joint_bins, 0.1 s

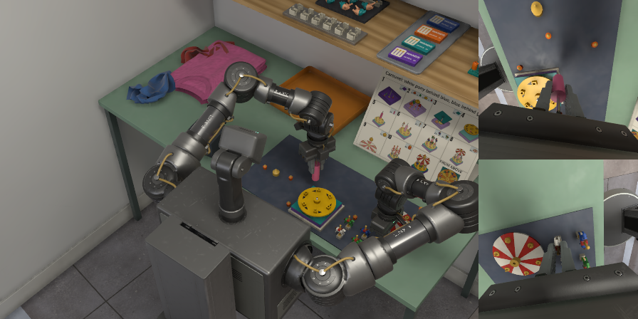R joints 109 33 -117 119 -68 6 87, 462 -238 56, 0 0 -100, -100 8 0, 11. L joints 112 5 -113 88 -70 22 57, 545 61 121, 1 0 -100, 90 -43 1, 24. Torso joints 627. Base. Camera -653 -635 1566, 53 46 -71, 61 -79 -5

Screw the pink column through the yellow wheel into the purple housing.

128 128 128 128 128 128 128 16 132 125 132 134 127 131 175 1 128 128 128 128
